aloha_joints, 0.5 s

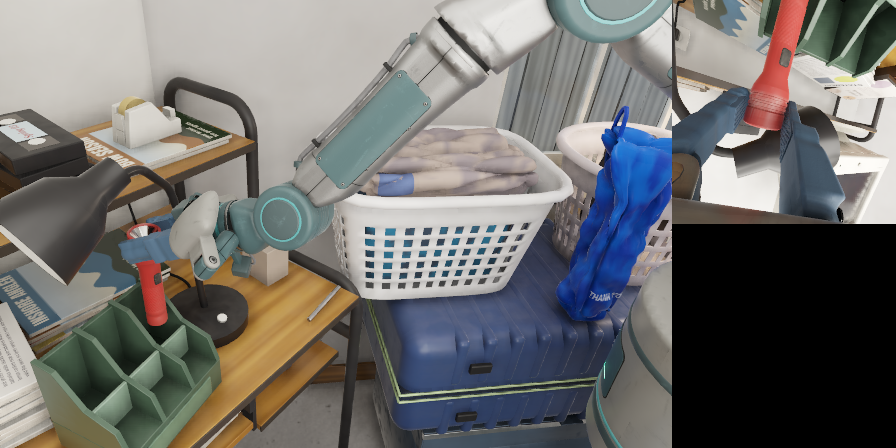R joints -35 51 90 26 -28 -17, 742 434 276, 84 34 -42, -37 93 1, 43. Torso joints 261. Camera 207 742 685, 48 -70 -53, -80 -59 6
[-0.610, 0.898, 1.563, 0.450, -0.497, -0.296, 0.48, 0.261]

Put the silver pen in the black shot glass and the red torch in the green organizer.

[-0.603, 1.020, 1.495, 0.396, -0.548, -0.243, 0.37, 0.261]
